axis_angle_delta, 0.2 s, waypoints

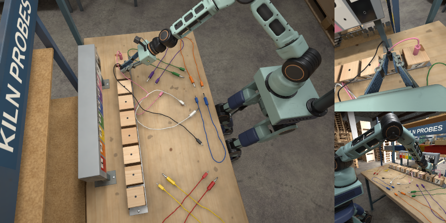R 738 -251 109, 78 0 -63, 0 -100 0, 16. Base. Camera 664 421 1008, -10 -40 -91, -99 16 4

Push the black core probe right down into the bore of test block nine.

position: 0.3 0.0 -2.0; rotation: 0.24 0.97 -0.01 1.0; gripper: 0.0
